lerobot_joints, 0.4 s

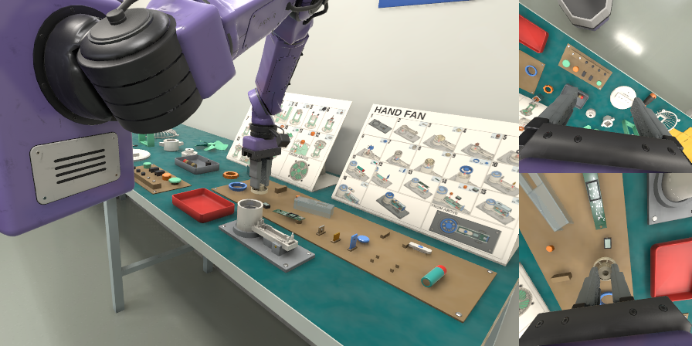R joints 125 16 27 90 122 56 133, 545 -173 55, 0 0 -100, -92 38 0, 22. L joints 151 40 39 89 -13 -109 63, 510 280 329, 0 0 -100, 0 100 0, 94. Torso joints 697. Base. Camera -196 -498 342, 87 38 -31, 42 -90 6
{"right_j1.pos": 125.1, "right_j2.pos": 15.6, "right_j3.pos": 26.8, "right_j4.pos": 90.2, "right_j5.pos": 122.3, "right_j6.pos": 56.3, "right_j7.pos": 133.1, "right_grip.pos": 24, "left_j1.pos": 150.8, "left_j2.pos": 40.0, "left_j3.pos": 39.2, "left_j4.pos": 88.9, "left_j5.pos": -13.1, "left_j6.pos": -108.7, "left_j7.pos": 63.0, "left_grip.pos": 100, "t1.pos": 697.3, "forward.pos": 0.0, "left.pos": 0.0, "turn_left.pos": 0.0}

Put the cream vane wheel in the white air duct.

{"right_j1.pos": 142.3, "right_j2.pos": 23.5, "right_j3.pos": 21.0, "right_j4.pos": 114.8, "right_j5.pos": 118.9, "right_j6.pos": 51.4, "right_j7.pos": 140.9, "right_grip.pos": 14, "left_j1.pos": 150.8, "left_j2.pos": 40.1, "left_j3.pos": 39.2, "left_j4.pos": 88.9, "left_j5.pos": -13.2, "left_j6.pos": -108.7, "left_j7.pos": 63.0, "left_grip.pos": 100, "t1.pos": 697.3, "forward.pos": 0.2, "left.pos": 0.0, "turn_left.pos": 0.0}
